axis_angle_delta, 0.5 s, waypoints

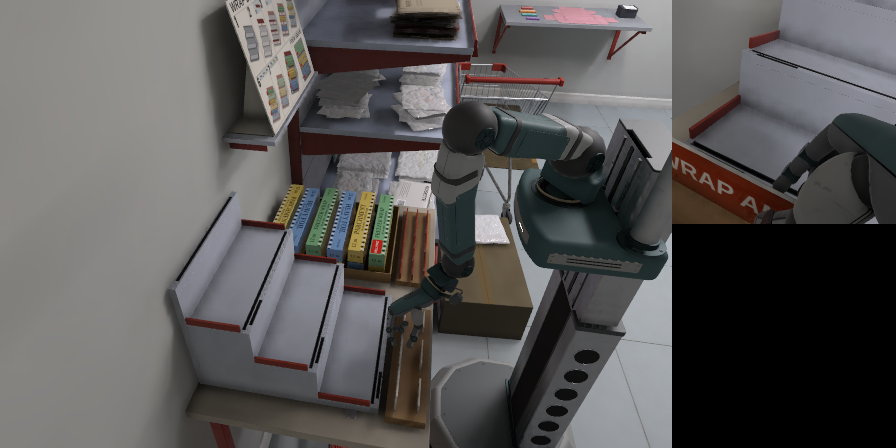R 394 273 929, -2 47 -88, 100 4 0, 10, tips 15 29 125, 15 65 125, 6 44 75. Base. Camera 419 985 1845, 15 -77 -62, -98 -18 -1

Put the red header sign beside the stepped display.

position: 0.0 0.0 0.0; rotation: -0.72 -0.19 -0.67 0.1; gripper: 0.0; thumb: 0.0 0.8 0.0; index: 0.1 -0.8 0.0; middle: 0.0 0.0 0.0
base: 0.0 0.0 0.0
